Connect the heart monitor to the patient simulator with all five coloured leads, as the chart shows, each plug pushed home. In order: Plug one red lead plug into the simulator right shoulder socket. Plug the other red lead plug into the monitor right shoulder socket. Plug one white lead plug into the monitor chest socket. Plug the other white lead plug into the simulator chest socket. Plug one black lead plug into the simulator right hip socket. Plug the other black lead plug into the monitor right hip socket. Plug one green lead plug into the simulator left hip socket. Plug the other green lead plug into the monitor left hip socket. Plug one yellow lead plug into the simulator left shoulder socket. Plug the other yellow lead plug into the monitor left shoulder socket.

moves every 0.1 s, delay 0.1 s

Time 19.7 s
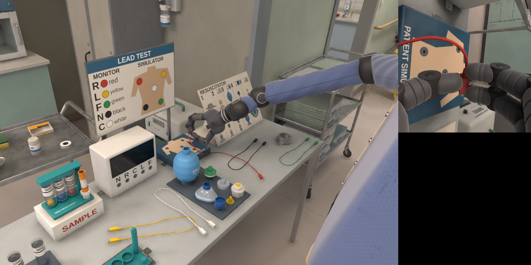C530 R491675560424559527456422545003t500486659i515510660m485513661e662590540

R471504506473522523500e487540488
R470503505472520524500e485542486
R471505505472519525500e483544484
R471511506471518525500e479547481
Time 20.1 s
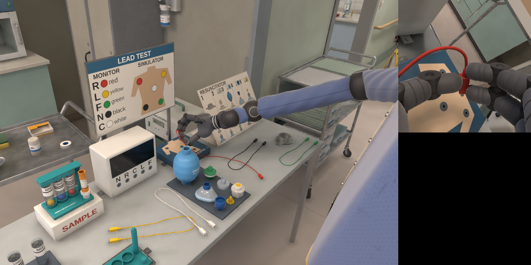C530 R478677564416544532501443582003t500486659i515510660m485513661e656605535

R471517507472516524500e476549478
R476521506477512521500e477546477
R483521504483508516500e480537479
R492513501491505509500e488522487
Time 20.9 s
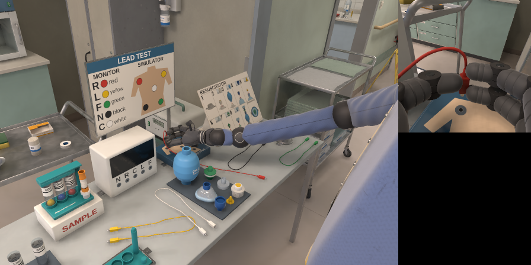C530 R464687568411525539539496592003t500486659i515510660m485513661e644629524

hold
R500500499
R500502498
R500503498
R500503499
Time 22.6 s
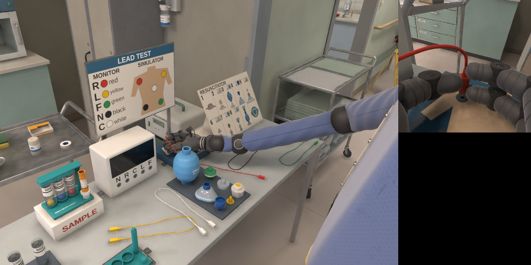C530 R464695568411524539539496592003t500486659i515510660m485513661e642633522

R500504498e496500500
R500506498
R500507498
R500508498
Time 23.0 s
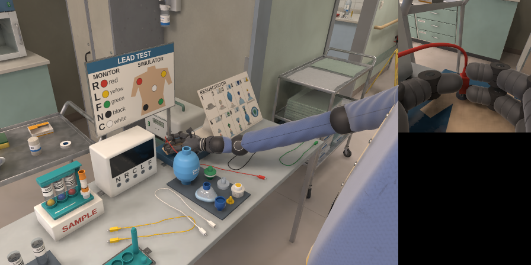C530 R464696568411524539539496592003t500486659i515511660m485513661e642633522

R500509498
R500510498
R500508498
hold
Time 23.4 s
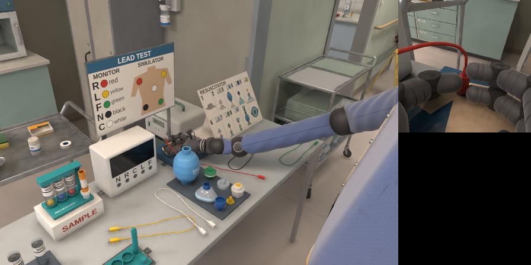C530 R464697568411524539539496592003t500486659i515511660m485513661e641634521

hold
R500503498t500509495i500493496m500491496
R500500498t500499500i500499500m500499500
R499499498t500498500i500502500m500501500
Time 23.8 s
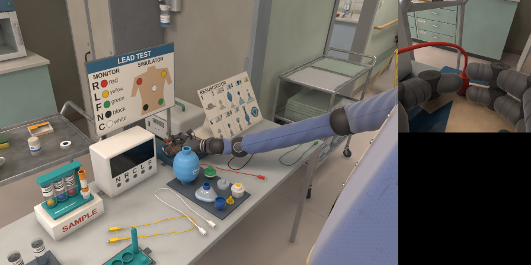C530 R464697568411524539539496592003t500486659i515511660m485513661e641634521

Rt500497500i500503500m500503500
Rt500496500i500505500m500505500
R500498498t500493500i500509500m500509500
Rt500495500i500507500m500508500
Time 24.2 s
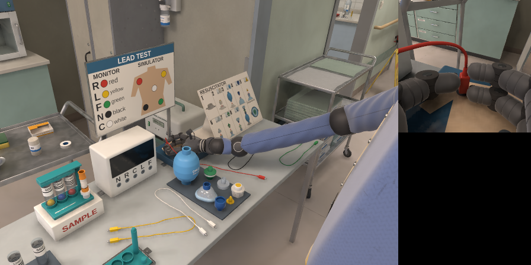C530 R464697568411524539539496592010t500482659i515514660m485516661e641634521

Rt500498500
Rm500501500
R507495496501499497500
R518488491502498493500m500498500
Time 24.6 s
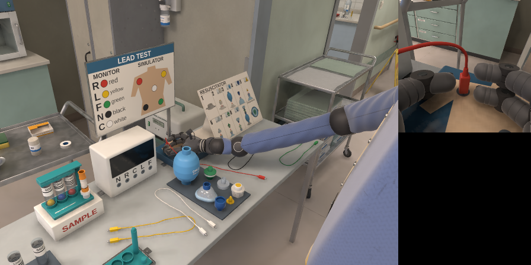C530 R464697568411525539539496592020t500478659i515520660m485522661e643633522

R528483488509496487500t500498500i500503500m500501500e526470518
R532482486518492480500e527460522
R530484488525487477500t500498500e521457522
R525488490528484476500e514460519
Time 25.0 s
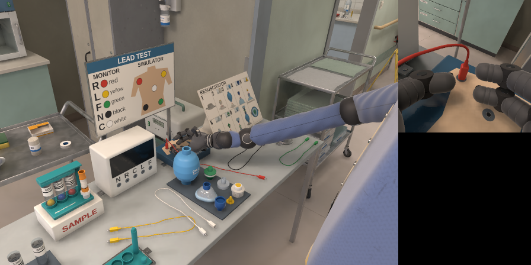C530 R476692563415537538528471592023t500477659i515522660m485522661e654619529

R521490492530482476500e510462517
R521491492529480477500e508464515
R522491492528479477500e507464514
R522491492528478477500e505466512
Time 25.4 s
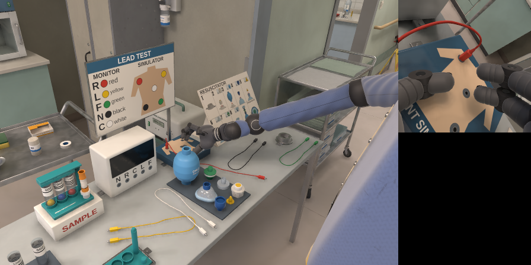C530 R486689559421550534488432572024t500476659i515523660m485522661e659603536

R521491492528477478500e504467511
R521491493527476478500e503468510
R520491492526475478500e502469509
R521491492525474478500e501469508
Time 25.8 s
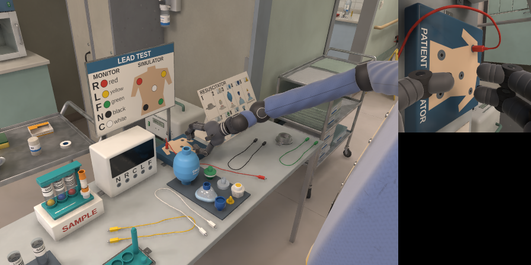C530 R495686557427560532450421535024t500476659i515523660m485522661e661593539

R521492492524473479500e500470507
R521492492523472479500
R521493492522471479500
R521494492521470479500
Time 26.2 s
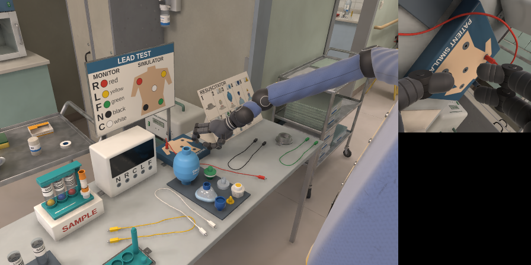C530 R504684553435571528424437483024t500476659i515523660m485523661e662581542

R521495492520469480500
R521496493519468481500e495476504
R521497492518467481500e492475504
R520497492518467482500
